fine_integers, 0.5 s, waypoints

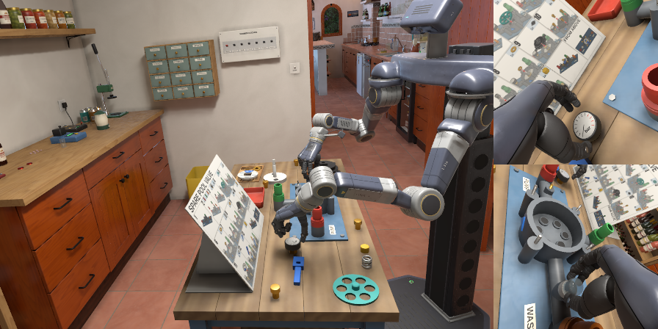R 395 -233 73, 2 -2 -100, 82 57 1, 18, tips 15 30 124, 25 62 125, 6 63 125, -10 43 56, -22 42 51. L 619 138 53, 1 -1 -100, -66 75 -1, 57, tips 15 -11 124, 23 -82 125, 6 -82 125, -10 -40 66, -21 -39 60. Base. Camera 924 1073 659, -18 -92 -34, -97 23 -10
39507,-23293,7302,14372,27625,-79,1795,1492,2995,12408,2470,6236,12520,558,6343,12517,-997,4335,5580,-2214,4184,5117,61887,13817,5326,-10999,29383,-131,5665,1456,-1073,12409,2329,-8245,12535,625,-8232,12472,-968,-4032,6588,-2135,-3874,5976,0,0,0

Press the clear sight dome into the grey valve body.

39449,-23295,7354,14386,27667,-51,339,1853,6177,11096,2108,4770,11977,516,4686,11815,-1034,4285,5566,-2178,4180,5141,61845,13844,2829,-10998,29389,-136,5909,1480,-1032,12391,2360,-8282,12525,625,-8432,12472,-972,-4048,6593,-2096,-3874,5942,-26,45,-3
